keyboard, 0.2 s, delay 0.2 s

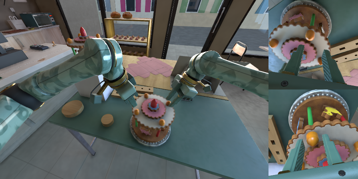R 175 351 313, -35 94 -2, 5 0 -100, 35. L -13 287 260, 29 94 18, -54 0 84, 35. Base. Head 0 41. Camera 536, 0 66 75, 100 0 0

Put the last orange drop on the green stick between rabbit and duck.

R> d28 r16 s9 L> a41 f1 w15
